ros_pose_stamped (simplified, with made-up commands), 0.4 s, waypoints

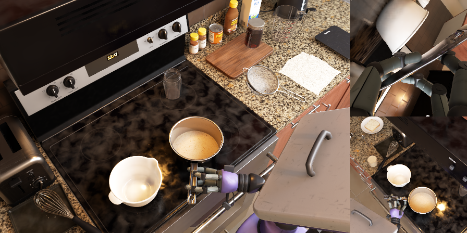R 310 286 1022, 72 69 0, -47 50 73, 14, tips 19 10 132, 18 41 147, -18 -7 133, -18 -39 147. Camera -52 638 1975, 48 -39 -78, -64 -77 -1
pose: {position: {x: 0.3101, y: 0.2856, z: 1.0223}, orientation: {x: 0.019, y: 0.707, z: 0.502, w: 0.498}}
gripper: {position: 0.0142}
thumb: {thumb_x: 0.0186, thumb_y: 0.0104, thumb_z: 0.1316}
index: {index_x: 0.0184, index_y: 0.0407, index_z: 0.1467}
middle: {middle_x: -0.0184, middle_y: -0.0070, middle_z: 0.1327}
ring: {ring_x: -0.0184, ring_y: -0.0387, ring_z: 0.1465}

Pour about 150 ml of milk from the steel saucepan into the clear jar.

pose: {position: {x: 0.3101, y: 0.2856, z: 1.0473}, orientation: {x: 0.015, y: 0.707, z: 0.499, w: 0.501}}
gripper: {position: 0.0000}
thumb: {thumb_x: 0.0176, thumb_y: 0.0271, thumb_z: 0.1186}
index: {index_x: 0.0184, index_y: 0.0258, index_z: 0.1449}
middle: {middle_x: -0.0184, middle_y: -0.0193, middle_z: 0.1243}
ring: {ring_x: -0.0184, ring_y: -0.0264, ring_z: 0.1462}
